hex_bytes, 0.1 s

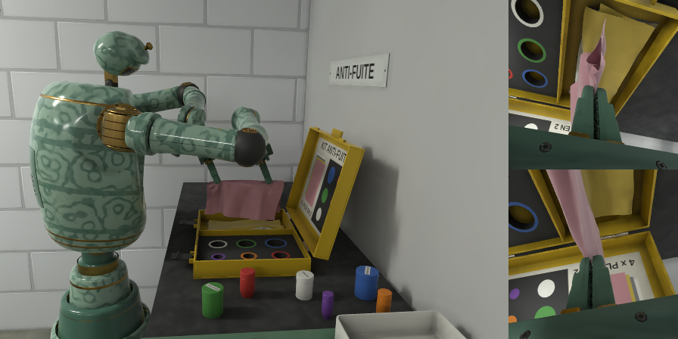R 54 314 1233, 37 93 5, -13 0 99, 2. L -114 313 1213, 37 93 4, -12 0 99, 3. Base. Camera 1328, 1 22 97, 100 -2 0

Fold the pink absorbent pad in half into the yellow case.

800800800800800800FFF800800800800800800F61800800800
